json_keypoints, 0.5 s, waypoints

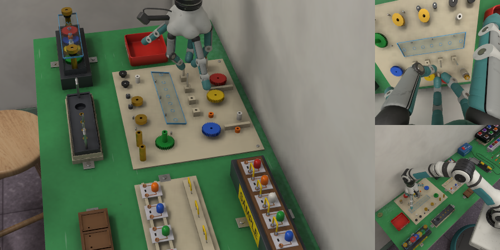R 678 37 96, -1 0 -100, 99 14 -1, 16, tips 0 -16 147, 112 -36 130, 9 13 147, -10 13 147, -108 -35 134. Base. Camera 64 -922 904, 41 63 -66, 85 -53 1
{"arm": {"points": [679.1, 36.3, 215.5, 660.2, 34.0, 95.7, 695.8, 39.0, 95.3], "thumb": [0.0, -15.7, 147.0], "index": [111.7, -36.3, 130.3], "middle": [9.5, 12.8, 146.8], "ring": [-9.6, 13.2, 147.3], "little": [-107.8, -34.8, 133.9]}, "base": [0.0, 0.0, 0.000]}

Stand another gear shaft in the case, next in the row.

{"arm": {"points": [685.9, 36.7, 202.8, 667.8, 34.4, 82.8, 703.5, 39.4, 82.8], "thumb": [0.0, -15.8, 147.0], "index": [113.2, -37.1, 128.7], "middle": [9.8, 12.6, 146.9], "ring": [-9.8, 12.8, 147.5], "little": [-110.7, -35.8, 131.0]}}
